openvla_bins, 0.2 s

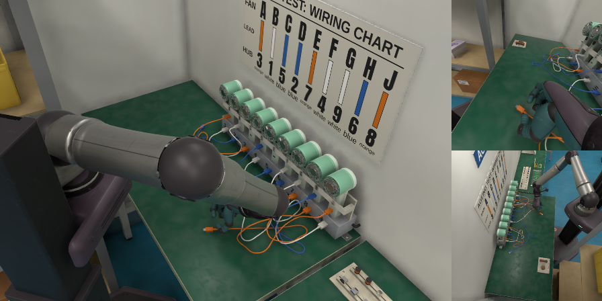R -29 201 1071, -43 76 48, -31 -63 71, 13, tips 17 27 106, 18 67 108, 6 43 74, -10 40 66, -21 39 59. Base. Camera 901, 1 -75 -66

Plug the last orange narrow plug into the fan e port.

130 130 130 127 137 135 36 128 128 128 128 128 128 128 128 128 128 128 128 128 128 128 128 128 128
